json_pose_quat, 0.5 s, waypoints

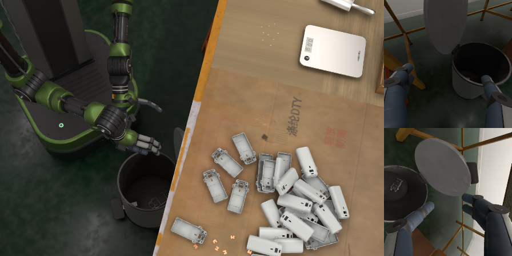R 554 73 608, 53 54 -65, 45 47 76, 53, tips 0 -35 145, 12 34 147, -12 34 147. L 395 136 465, 77 28 -57, 24 -96 -14, 126, tips 0 74 145, 12 -73 147, -12 -73 147. Camera 1109 -204 2325, -30 24 -92, 53 85 5
{"right": {"position": [0.554, 0.073, 0.608], "rotation": [0.161, 0.341, 0.842, 0.386], "gripper": 0.053, "thumb": [0.000, -0.035, 0.145], "index": [0.012, 0.034, 0.147], "middle": [-0.012, 0.034, 0.147]}, "left": {"position": [0.395, 0.136, 0.465], "rotation": [0.119, -0.883, -0.077, -0.447], "gripper": 0.126, "thumb": [0.000, 0.074, 0.145], "index": [0.012, -0.073, 0.147], "middle": [-0.012, -0.073, 0.147]}}

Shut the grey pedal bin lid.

{"right": {"position": [0.495, 0.154, 0.600], "rotation": [0.135, 0.306, 0.864, 0.377], "thumb": [0.000, -0.036, 0.145]}, "left": {"position": [0.380, 0.148, 0.466], "rotation": [0.121, -0.883, -0.078, -0.448], "thumb": [0.000, 0.074, 0.146], "index": [0.012, -0.073, 0.146], "middle": [-0.012, -0.073, 0.146]}}
